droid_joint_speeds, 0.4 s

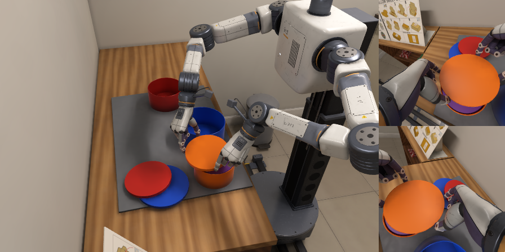R joints 76 10 -88 80 73 -53 42, 544 137 147, -29 18 -94, 79 60 -14, 50, tips 8 3 124, 12 91 126, 6 44 66, -10 41 60, -21 41 54. L joints 77 70 -100 134 36 -71 123, 456 247 146, 12 -35 -93, -77 -62 13, 50, tips 10 -3 125, 12 -92 125, 6 -44 67, -10 -41 60, -22 -40 54. Torso joints 765. Base. Camera 739 955 935, -17 -75 -64, -97 23 -1

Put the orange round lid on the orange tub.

[-0.04, -0.02, -0.01, 0.03, 0.03, 0.01, -0.13, 0.64, 0.000, 0.000, 0.000, 0.000, 0.000, 0.000, 0.000, 0.000, 0.000, 0.000, 0.000, 0.000, 0.000, 0.000, 0.000, -0.11, 0.00, -0.02, 0.13, -0.13, -0.16, 0.25, 0.64, 0.000, 0.000, 0.000, 0.000, 0.000, 0.000, 0.000, 0.000, 0.000, 0.000, 0.000, 0.000, 0.000, 0.000, 0.000, 0.000, 0.000, 0.000, 0.000]
